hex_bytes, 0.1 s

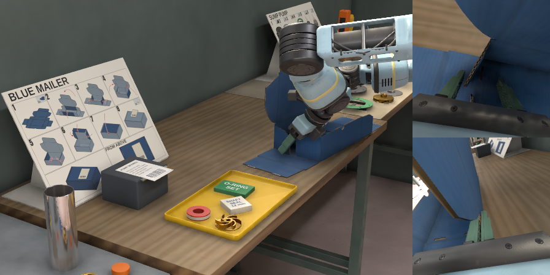R 345 601 1872, -60 40 -70, -76 0 65, 3. L 239 632 1664, -43 81 39, 67 -1 74, 66. Base. Camera 1436, 0 34 94, 100 0 0

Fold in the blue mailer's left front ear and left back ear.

800800800800800800FFF80280B80A7F77F37FBC29800800800
